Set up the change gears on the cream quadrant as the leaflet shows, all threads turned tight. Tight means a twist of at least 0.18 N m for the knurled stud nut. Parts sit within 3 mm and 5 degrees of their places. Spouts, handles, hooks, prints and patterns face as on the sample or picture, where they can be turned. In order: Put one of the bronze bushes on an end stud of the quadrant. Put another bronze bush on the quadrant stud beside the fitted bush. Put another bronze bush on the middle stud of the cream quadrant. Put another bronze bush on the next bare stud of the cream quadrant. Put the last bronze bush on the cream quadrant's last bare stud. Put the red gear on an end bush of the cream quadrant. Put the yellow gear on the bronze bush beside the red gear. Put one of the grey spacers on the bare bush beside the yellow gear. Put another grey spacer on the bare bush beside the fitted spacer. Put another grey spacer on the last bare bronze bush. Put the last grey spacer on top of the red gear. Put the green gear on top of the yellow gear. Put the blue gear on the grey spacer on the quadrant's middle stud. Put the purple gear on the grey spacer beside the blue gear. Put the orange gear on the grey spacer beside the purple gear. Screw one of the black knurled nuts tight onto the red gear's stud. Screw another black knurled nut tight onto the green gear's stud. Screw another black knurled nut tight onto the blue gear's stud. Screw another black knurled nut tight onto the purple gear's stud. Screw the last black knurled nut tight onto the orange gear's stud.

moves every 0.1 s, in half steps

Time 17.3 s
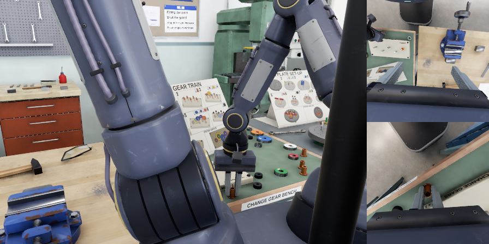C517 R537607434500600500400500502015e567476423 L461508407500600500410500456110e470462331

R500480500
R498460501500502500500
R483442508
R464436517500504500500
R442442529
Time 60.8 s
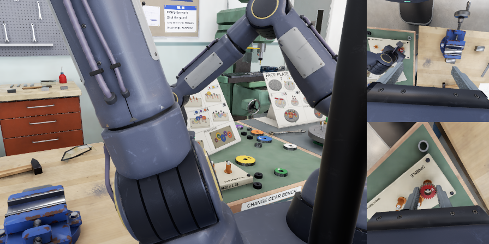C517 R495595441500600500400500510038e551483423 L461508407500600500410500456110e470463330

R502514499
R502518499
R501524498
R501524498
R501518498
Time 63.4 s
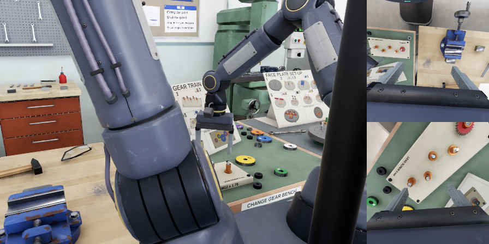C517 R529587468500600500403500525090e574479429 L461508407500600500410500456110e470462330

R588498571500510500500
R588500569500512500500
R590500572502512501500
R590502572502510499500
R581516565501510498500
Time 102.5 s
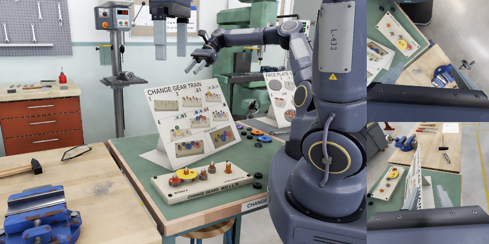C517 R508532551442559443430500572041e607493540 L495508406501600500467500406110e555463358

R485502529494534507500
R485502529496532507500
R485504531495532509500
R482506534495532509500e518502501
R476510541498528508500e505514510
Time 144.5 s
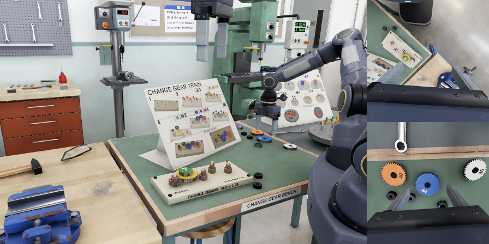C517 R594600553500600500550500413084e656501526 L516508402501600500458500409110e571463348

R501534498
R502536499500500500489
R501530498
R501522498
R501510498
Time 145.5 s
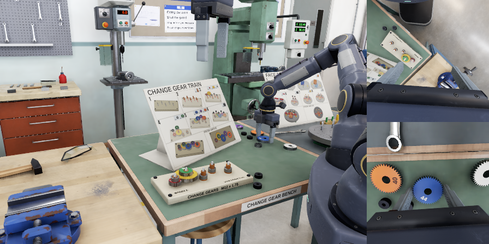C517 R594608553500600500550500413068e655506529 L516508402501600500458500409110e571463348

R501498498500500500490
R501498498500500500490
hold
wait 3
R501476496
R498454493e506476485
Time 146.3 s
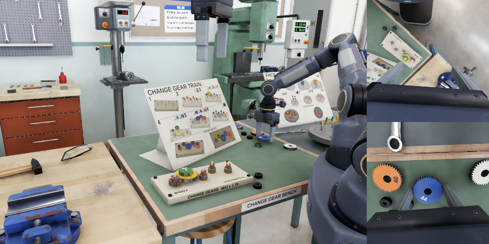C517 R594606553500600500549500413068e655505529 L516508402501600500458500409110e571463348

R482440474502502501500e499466481
R466438451500504500500e487462482
R450452429500504500500e472466488
R439472416500504500500e459478497
R435486408500504500500e449488502
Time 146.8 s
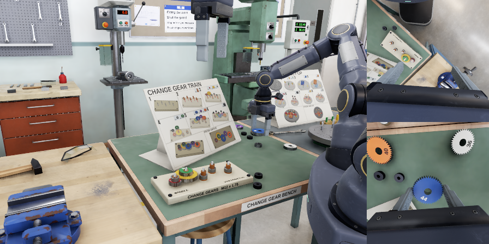C517 R584595539500600500547500412068e650497525 L516508402501600500458500409110e571462348

R435488408500506500500e444494505
R436490411
R433490408499504502500
R433490408500504500500
R433488408500506500500e424510503
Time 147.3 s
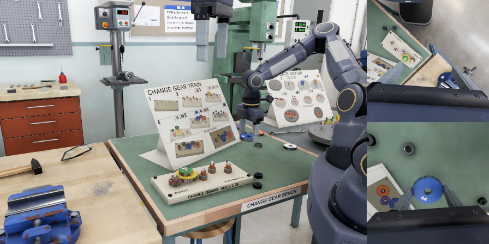C517 R566593516500600500543500410068e633496526 L516508402500600500458500409110e571462348

R435490408e422516503
R435490408499504502500e418514495
R433490408499504502500e412514489
R433490408500506500500e409516484
R433490408
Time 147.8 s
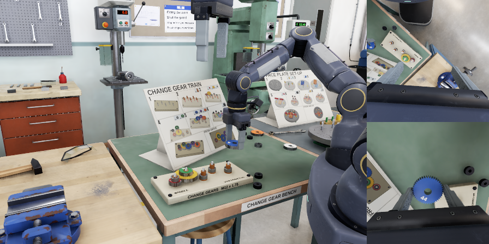C517 R546591489501600500538500408068e611500524 L516508402500600500458500409110e571463348

R434490410499504502500
R436488411499504502500
R435488408500506500500e414520460
R435490408500504500500
R434492410499504502500
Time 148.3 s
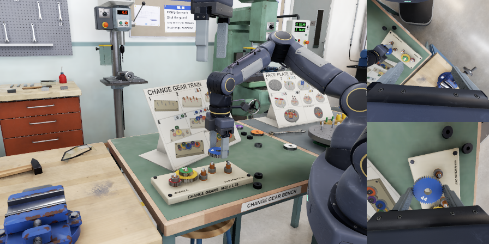C517 R529589466501600500535500406068e588504514 L516508402501600500458500409110e571462347

R436494413499504502500
R442500421499504502500e431524443
R460510443500504500500e450526458
R478516467500504500500
R492512485
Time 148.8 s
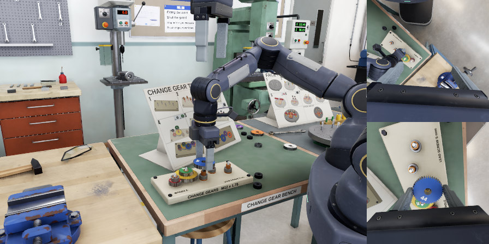C517 R518591451501600500532500405068e572509501 L516508401501600500458500409110e571463347

R499502498499502502500
hold
hold
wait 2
R504498501
hold
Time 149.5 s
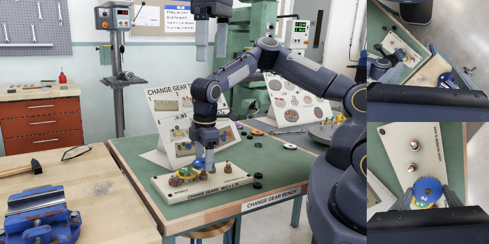C517 R517592451500600500531500405068e572509501 L516508401501600500458500409110e571463347

hold
R502496501
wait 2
R502504501500496500500
R502512501500492500500
R502516501
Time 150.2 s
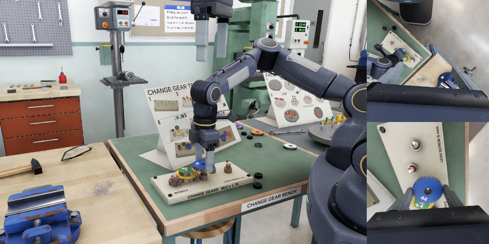C517 R517593451500600500533500406068e572510501 L516508401501600500458500409110e571463347

R502512499
R504510499
R504508499
R504506501
R504504501
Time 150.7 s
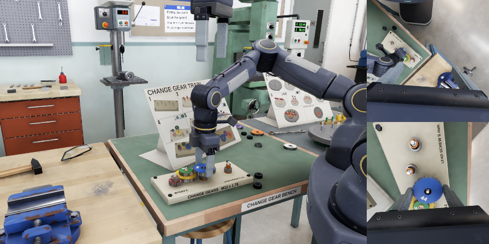C517 R518597451500600500534500406068e571511501 L516508401501600500458500409110e571463347

R502504501
R502504499
R502506499
R501508498
R501506498
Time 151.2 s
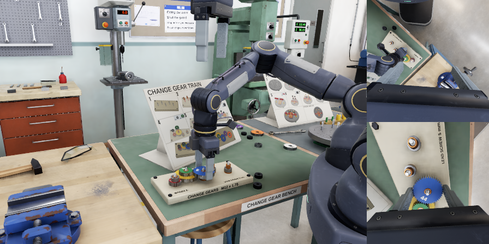C517 R517599450500600500534500406068e571512501 L516508401501600500458500409110e571463347

hold
hold
R502500501500500500510
R502500501500500500509
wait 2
R502488501
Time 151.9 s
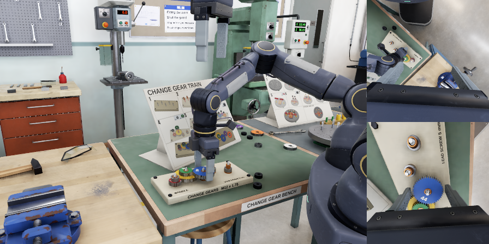C517 R517599451500600500534500406077e570513501 L516508401501600500458500409110e571463347

R504466501
R512450516500500500489e523478515
R527446543500502500500e542472535
R542452570e560468551
R550462587500502500500e574466555
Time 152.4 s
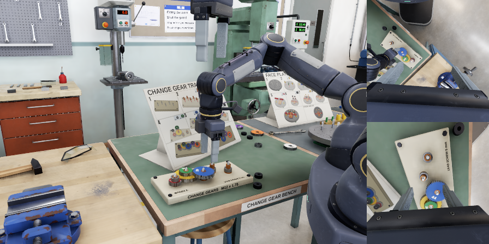C517 R523587461500600500533500406066e579506507 L516508401501600500458500409110e571462347

R554474595500502500500e580472554
R555480597500504500500e585476552
R555480597e587476546
R555484597500502500500e583480536
R555486599e583482530
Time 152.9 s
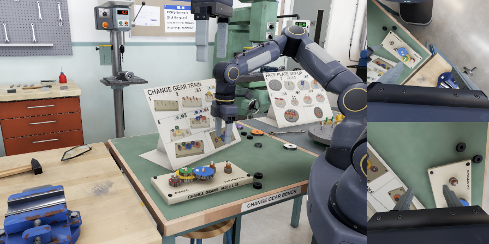C517 R537582487499600500531500405066e602499520 L516508402501600500458500409110e571462347

R553488598501504498500e579484523
R551488598e576486518
R550488600500502500500e575490515
R550490600500502500500e569492512
R551490598500504500500e562494508
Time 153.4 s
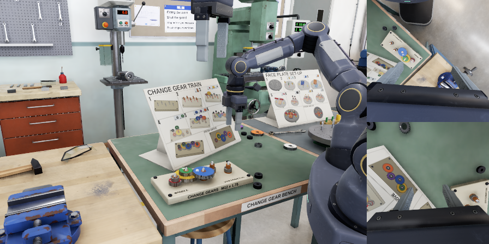C517 R551580513500600500529500404066e622495525 L516508402501600500458500409110e571463348

R553492598e559496505
R555494599e555500503
R560500596e553502503
R563504591e549504504
R561510592e542512506
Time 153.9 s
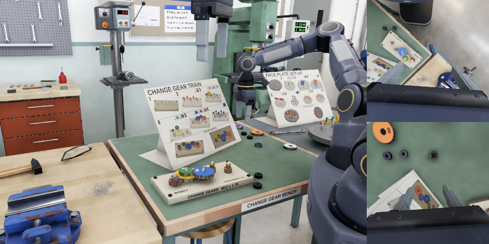C517 R564580537500600499528499404066e637495526 L516508402501600500458500409110e571463348

R551514598e530522513
R537520602e515534521
R526520605e499542525
R515522606e488550528
R510522609e477556529
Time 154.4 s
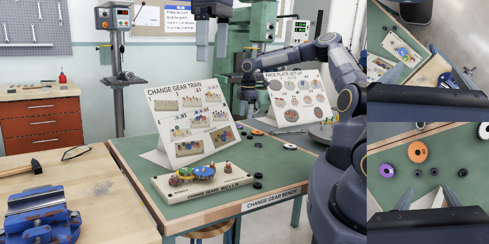C517 R573585567500600499528499404066e641505531 L516508402501600500458500409110e571463348

R504522607e464560529
R500526608e452568528
R497530605e443572523
R496536594e435574517
R496538572
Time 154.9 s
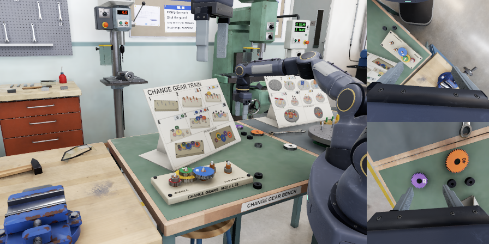C517 R574594594500600499527499404066e628522537 L516508402501600500458500409110e571462347

R496536543
R496524520
hold
R500500500
hold
hold
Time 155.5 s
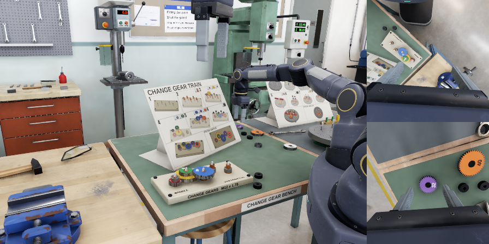C517 R573599599500600499527500404066e622530538 L516508402501600500458500409110e571462347

hold
R499496496
hold
R499496496
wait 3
R501510496
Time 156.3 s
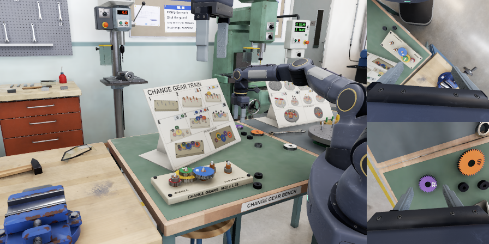C517 R573599598500600500527500404066e622529538 L516508402501600500458500409110e571462347

R501526496
R501536496
R501536498502500501488
R501530498
R501522498
